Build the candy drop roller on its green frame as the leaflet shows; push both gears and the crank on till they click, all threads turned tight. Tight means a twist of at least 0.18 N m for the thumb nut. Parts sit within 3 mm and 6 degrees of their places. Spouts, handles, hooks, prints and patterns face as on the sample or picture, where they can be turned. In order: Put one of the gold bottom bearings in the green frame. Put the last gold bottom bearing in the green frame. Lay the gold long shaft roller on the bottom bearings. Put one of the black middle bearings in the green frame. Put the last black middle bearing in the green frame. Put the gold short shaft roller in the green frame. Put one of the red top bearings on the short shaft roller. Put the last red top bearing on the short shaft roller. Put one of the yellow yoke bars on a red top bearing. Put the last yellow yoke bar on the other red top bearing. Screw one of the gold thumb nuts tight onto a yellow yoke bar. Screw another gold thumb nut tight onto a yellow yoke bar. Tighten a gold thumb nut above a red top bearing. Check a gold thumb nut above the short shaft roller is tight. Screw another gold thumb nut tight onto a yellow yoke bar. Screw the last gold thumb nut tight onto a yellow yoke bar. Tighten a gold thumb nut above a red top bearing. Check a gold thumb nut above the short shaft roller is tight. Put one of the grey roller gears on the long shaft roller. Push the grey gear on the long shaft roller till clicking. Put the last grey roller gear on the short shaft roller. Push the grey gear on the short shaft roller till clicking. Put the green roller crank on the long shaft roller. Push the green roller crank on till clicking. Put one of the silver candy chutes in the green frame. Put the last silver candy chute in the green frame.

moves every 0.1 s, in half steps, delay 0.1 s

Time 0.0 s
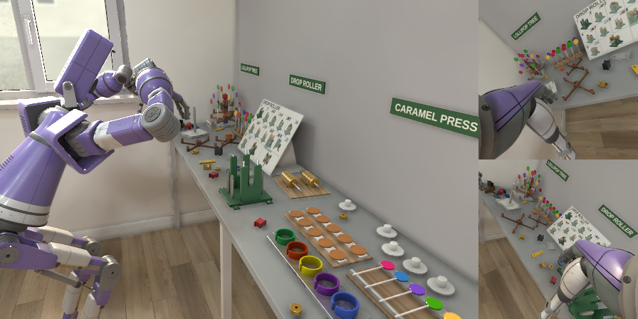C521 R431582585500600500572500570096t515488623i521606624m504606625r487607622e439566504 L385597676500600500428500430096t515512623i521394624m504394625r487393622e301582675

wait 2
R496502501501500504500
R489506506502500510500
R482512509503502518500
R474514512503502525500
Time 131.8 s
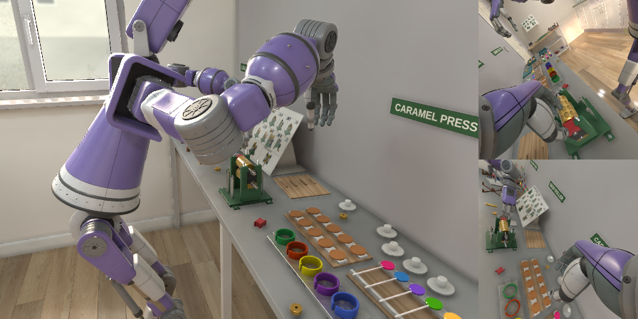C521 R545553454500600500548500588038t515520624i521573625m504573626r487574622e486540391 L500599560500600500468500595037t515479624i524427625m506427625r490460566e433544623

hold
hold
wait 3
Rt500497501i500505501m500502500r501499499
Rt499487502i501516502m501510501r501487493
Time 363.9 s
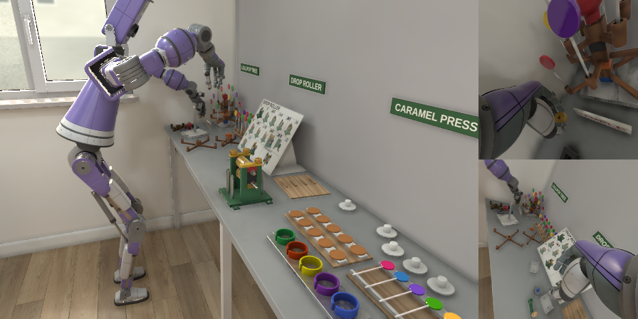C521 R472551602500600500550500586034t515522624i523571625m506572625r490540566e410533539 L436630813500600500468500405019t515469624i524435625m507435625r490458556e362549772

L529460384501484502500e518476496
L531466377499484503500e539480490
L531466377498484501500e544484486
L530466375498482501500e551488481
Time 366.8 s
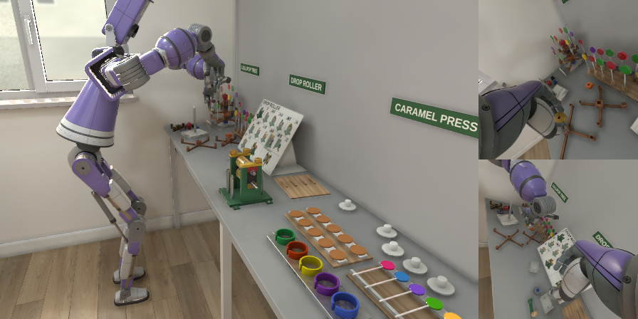C521 R473551602500600500550500586034t515522624i523571625m506572625r490540566e410533538 L464595691500600500526500403019t515469624i524435625m507435625r490458556e415533714

B499489500
B499487500
B498484500
B498482500
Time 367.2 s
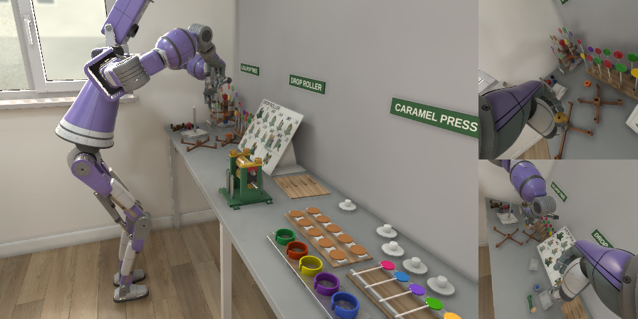C521 R474551597500600500550500586034t515522624i523571625m506572625r490540566e411533534 L465595687500600500526500403019t515469624i524435625m507435625r490458556e417533710

B498480500
B498478500
B497477500
B497475501
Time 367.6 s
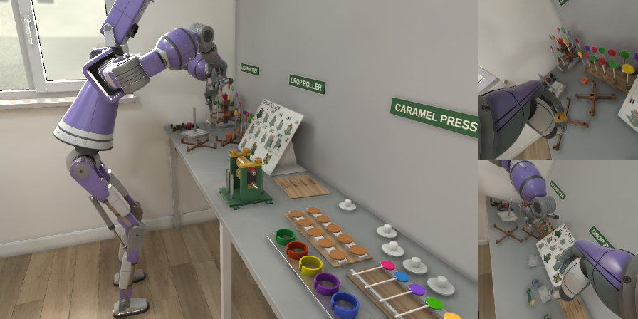C521 R476551589500600500550500586034t515522624i523571625m506572625r490540566e413533526 L467595679500600500526500403019t515469624i524435625m507435625r490458556e418533702

B497473501
B497470500
B497469500
B497468500
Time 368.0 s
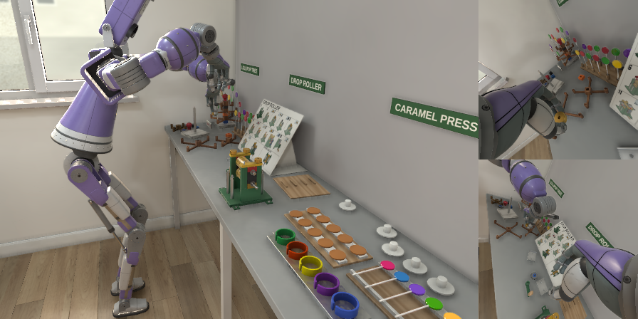C521 R478551579500600500550500586034t515522624i523571625m506572625r490540566e416533515 L469595669500600500526500403019t515469624i524435625m507435625r490458556e421533691

B497466500
B496464500
B496463500
B496462501
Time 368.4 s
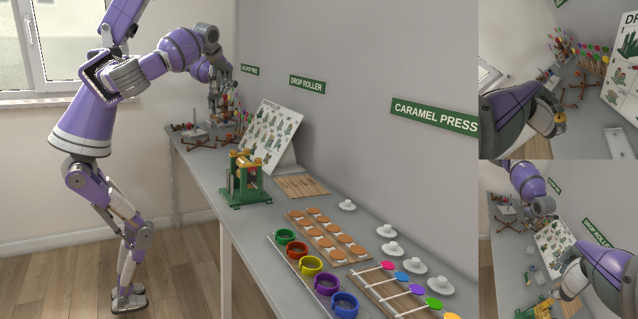C521 R482551566500600500550500586034t515522624i523571625m506572625r490540566e419533502 L473595656500600500526500403019t515469624i524435625m507435625r490458556e424533678

B496461501
B496461500
B496460500
B496459500
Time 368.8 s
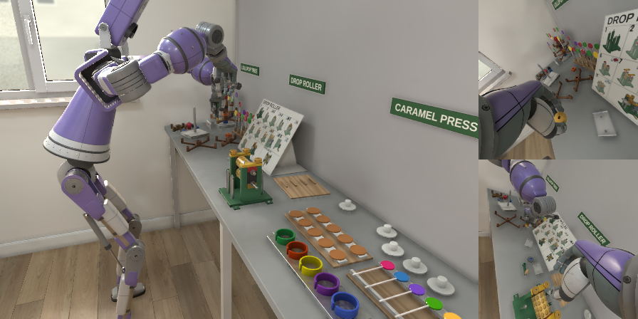C521 R486551550500600500550500587034t515522624i523571625m506572625r490540566e423533486 L477595640500600500526500403019t515469624i524435625m507435625r490458556e428533663

B496458501
B496458500
B495458500
B495457500
